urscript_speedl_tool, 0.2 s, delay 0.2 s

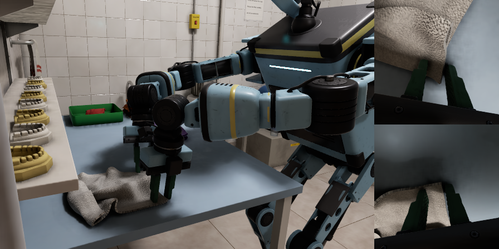R -112 352 741, 6 94 -34, 94 6 33, 26. L -52 353 598, -12 99 3, 83 8 56, 27. Base. Camera 1129, 1 28 96, 100 -3 0

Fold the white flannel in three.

speedl(in_tool([0.001, -0.009, 0.000, 0.02, 0.00, 0.00]), a=5) # right
rq_move(218) # right
speedl(in_tool([0.000, -0.012, 0.003, 0.00, 0.00, 0.00]), a=5) # left
rq_move(218) # left
set_base([0.000, 0.000, 0.00])
